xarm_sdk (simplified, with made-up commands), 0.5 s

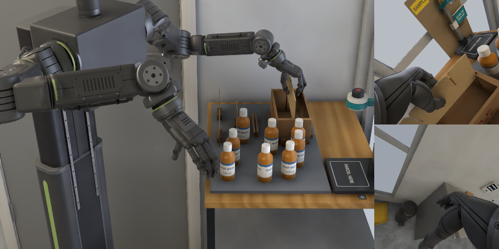R 524 -215 378, 0 0 -100, 100 0 0, 81, tips 13 -10 103, 18 89 104, 3 90 105, -11 90 102, -24 88 86. L 369 597 159, 6 4 -100, -93 -37 -7, 20, tips 13 -24 104, 18 -56 106, 3 -56 105, -11 -56 102, -23 -58 92. Base. Camera 1107 -1042 1044, -51 70 -49, 82 57 -3
right.set_servo_cartesian([523.9, -215.1, 377.7, -179.8, -0.1, 89.9])
right.set_gripper_position(850)
right.move_thumb(12.5, -10.3, 103.3)
right.move_index(17.8, 89.0, 104.3)
right.move_middle(3.3, 89.6, 105.3)
right.move_ring(-10.5, 89.9, 102.2)
right.move_little(-23.7, 87.8, 85.8)
left.set_servo_cartesian([368.6, 597.0, 158.9, -176.1, 0.6, -68.4])
left.set_gripper_position(208)
left.move_thumb(13.0, -23.5, 104.0)
left.move_index(18.0, -55.9, 105.7)
left.move_middle(3.0, -55.8, 104.8)
left.move_ring(-10.9, -55.7, 102.3)
left.move_little(-23.0, -57.5, 91.5)
base.move(0.0, 0.0, 0.0)

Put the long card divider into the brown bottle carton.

right.set_servo_cartesian([523.7, -214.9, 377.8, -179.9, -0.1, 89.9])
left.set_servo_cartesian([370.1, 594.7, 158.5, -176.1, 0.4, -68.4])
left.set_gripper_position(110)
left.move_thumb(13.0, -27.5, 104.1)
left.move_index(18.0, -48.9, 104.7)
left.move_middle(3.0, -51.8, 104.8)
left.move_ring(-10.9, -50.7, 102.3)
left.move_little(-23.0, -52.5, 91.5)
